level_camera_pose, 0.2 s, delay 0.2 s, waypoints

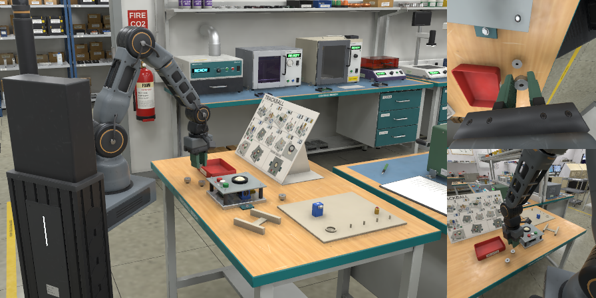R -90 571 1643, 1 100 0, -76 0 -65, 23. Base. Camera 666, 0 30 95, 100 0 0
R477643661501600500424500435023 B500500500

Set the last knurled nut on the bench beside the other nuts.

R465652681500600500401500487015
